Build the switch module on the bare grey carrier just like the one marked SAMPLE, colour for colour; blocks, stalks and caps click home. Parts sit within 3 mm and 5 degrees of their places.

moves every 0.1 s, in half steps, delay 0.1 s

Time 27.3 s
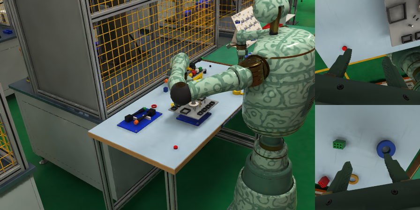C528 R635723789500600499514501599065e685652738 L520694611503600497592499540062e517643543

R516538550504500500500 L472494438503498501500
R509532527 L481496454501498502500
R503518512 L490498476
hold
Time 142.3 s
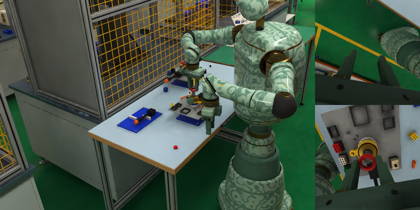C528 R538698658501600501421500562033e540646729 L547693546502600501538498593043e602639500

R500526500
R503518501
R503514501
R502514499
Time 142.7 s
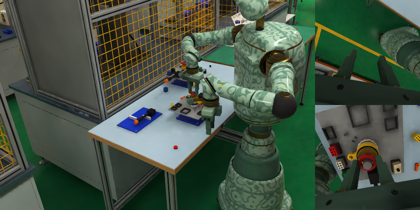C528 R538703658501600502421500562033e541650729 L547693546502600501538498593043e602639500

R500512500
R500510500
hold
hold
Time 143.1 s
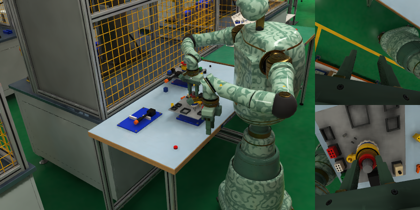C528 R538706658501600502421500562033e541652729 L547693546502600501538498593043e602639500

hold
R502514499e504518500
R503524501
R503522501
hold
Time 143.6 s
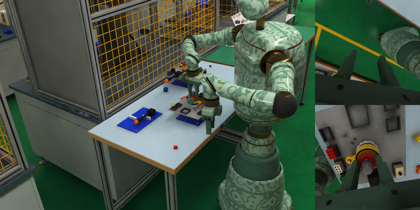C528 R538707658500600501421499562033e542654729 L547693547502600501538498593043e602639500

hold
hold
R503506501
R503498501
R503496501
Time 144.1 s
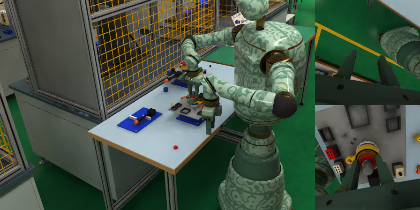C528 R538708658500600501421499562033e542654729 L547693546502600501538498593043e602639500

hold
hold
hold
R502496499500500500510
R502496499500500500507
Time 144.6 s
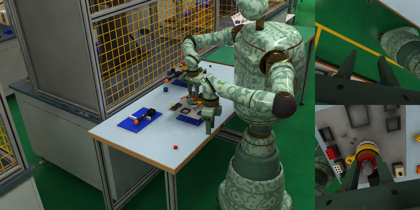C528 R538708658500600501421499562033e542654729 L546693546502600501538498593043e602639500

hold
hold
hold
hold
R502476504
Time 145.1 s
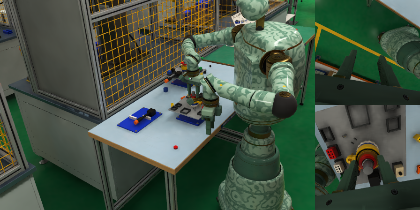C528 R538707658500600501421499562040e542654729 L547693546502600501538498593043e602639500

R505458513
R520472548500502500500
R535500583500506500500
R540524605500506500500e572516600
